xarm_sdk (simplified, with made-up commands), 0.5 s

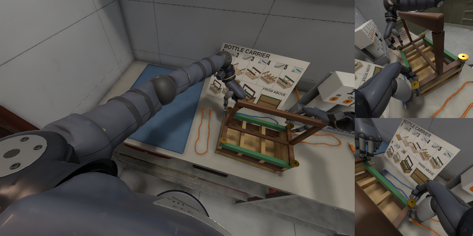R 613 -296 134, -11 26 -96, 93 38 0, 27, tips 11 22 125, 24 64 125, 6 63 126, -10 40 66, -21 39 59. L 594 -29 135, -28 0 -96, 2 100 -1, 18, tips 15 -30 124, 23 -63 125, 7 -64 125, -10 -43 56, -22 -42 51. Base. Head 25 55. Camera 116 30 643, 52 24 -82, 42 -91 0
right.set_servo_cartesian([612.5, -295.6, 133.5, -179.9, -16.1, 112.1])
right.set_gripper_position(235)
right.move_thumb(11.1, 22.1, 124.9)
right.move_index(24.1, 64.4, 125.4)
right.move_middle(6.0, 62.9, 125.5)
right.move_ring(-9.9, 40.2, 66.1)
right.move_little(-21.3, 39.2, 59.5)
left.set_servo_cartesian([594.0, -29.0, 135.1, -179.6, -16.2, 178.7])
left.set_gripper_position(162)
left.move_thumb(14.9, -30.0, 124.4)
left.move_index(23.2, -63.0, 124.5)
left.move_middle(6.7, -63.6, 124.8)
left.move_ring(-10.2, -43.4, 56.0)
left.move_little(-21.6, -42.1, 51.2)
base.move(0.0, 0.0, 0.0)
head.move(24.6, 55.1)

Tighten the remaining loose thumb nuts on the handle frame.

right.set_servo_cartesian([612.4, -294.4, 133.7, -179.8, -15.9, 97.2])
right.set_gripper_position(71)
right.move_thumb(15.5, 35.2, 124.1)
right.move_index(24.1, 65.4, 125.4)
right.move_middle(6.0, 63.9, 125.5)
right.move_ring(-9.9, 40.5, 65.7)
right.move_little(-21.1, 39.2, 59.3)
left.set_servo_cartesian([593.9, -29.4, 135.2, -179.5, -16.2, 178.7])
left.set_gripper_position(30)
left.move_thumb(13.9, -41.1, 121.3)
left.move_index(22.8, -59.9, 123.9)
left.move_middle(6.4, -59.3, 123.5)
left.move_ring(-10.3, -43.5, 55.7)
left.move_little(-21.4, -41.1, 51.2)
head.move(24.7, 54.9)
